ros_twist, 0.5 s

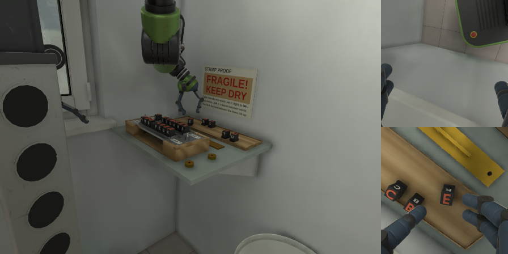R 561 -96 77, 4 -15 -99, -30 94 -15, 45, tips 0 -32 146, 12 31 147, -12 30 147. L 154 194 52, 32 -11 -94, -88 32 -34, 126, tips 0 75 145, 12 -74 147, -12 -74 147. Base. Camera -312 -472 309, 87 37 -31, 41 -91 4

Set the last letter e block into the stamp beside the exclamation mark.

right_twist: {linear: {x: -0.001, y: -0.003, z: -0.003}, angular: {x: 0.17, y: 0.17, z: 1.54}}
right_gripper: {position: 0.047}
right_thumb: {thumb_x: 0.000, thumb_y: 0.000, thumb_z: 0.000}
right_index: {index_x: 0.000, index_y: 0.000, index_z: 0.000}
right_middle: {middle_x: 0.000, middle_y: 0.000, middle_z: 0.000}
left_twist: {linear: {x: -0.001, y: -0.001, z: 0.000}, angular: {x: 0.00, y: 0.00, z: 0.00}}
left_gripper: {position: 0.126}
left_thumb: {thumb_x: 0.000, thumb_y: 0.000, thumb_z: 0.000}
left_index: {index_x: 0.000, index_y: 0.000, index_z: 0.000}
left_middle: {middle_x: 0.000, middle_y: 0.000, middle_z: 0.000}
cmd_vel: {linear: {x: 0.000, y: 0.000}, angular: {z: 0.000}}
